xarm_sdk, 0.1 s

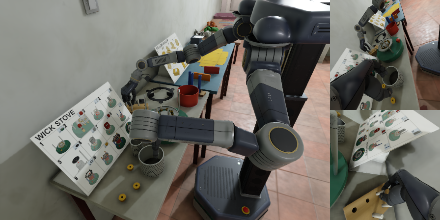R 670 -24 82, 0 0 -100, 66 75 0, 0, tips 15 34 125, 16 55 126, 6 44 74, -10 40 66, -22 39 59. L 404 400 204, 0 0 -100, -25 97 0, 39, tips 15 -20 124, 23 -73 126, 6 -74 126, -10 -40 65, -21 -39 60. Base. Camera 265 828 700, 18 -78 -59, -98 -20 -4
right.set_servo_cartesian([669.5, -24.0, 82.5, 180.0, -0.1, 138.5])
right.set_gripper_position(0)
right.move_thumb(14.9, 34.3, 125.1)
right.move_index(16.3, 55.0, 126.3)
right.move_middle(6.4, 43.7, 74.1)
right.move_ring(-9.7, 40.4, 65.7)
right.move_little(-21.5, 39.5, 59.2)
left.set_servo_cartesian([404.4, 400.2, 203.6, -179.9, 0.2, -165.3])
left.set_gripper_position(344)
left.move_thumb(14.8, -19.7, 124.4)
left.move_index(23.3, -73.3, 125.6)
left.move_middle(6.2, -73.9, 125.6)
left.move_ring(-9.5, -40.1, 65.5)
left.move_little(-21.3, -38.8, 59.7)
base.move(0.0, 0.0, 0.0)

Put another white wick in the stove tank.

right.set_servo_cartesian([669.6, -24.1, 81.8, 180.0, -0.1, 138.5])
right.move_thumb(16.9, 47.3, 120.1)
right.move_index(18.3, 44.0, 121.3)
right.move_middle(6.4, 43.6, 71.3)
right.move_ring(-9.7, 40.4, 62.7)
right.move_little(-20.5, 39.5, 56.2)
left.set_servo_cartesian([404.5, 400.2, 203.6, -179.9, 0.2, -165.4])
left.set_gripper_position(345)
left.move_thumb(14.4, -19.2, 124.4)
left.move_index(23.3, -73.0, 125.6)
left.move_middle(6.2, -74.0, 125.7)
left.move_ring(-9.6, -40.2, 65.1)
left.move_little(-21.1, -38.8, 59.7)
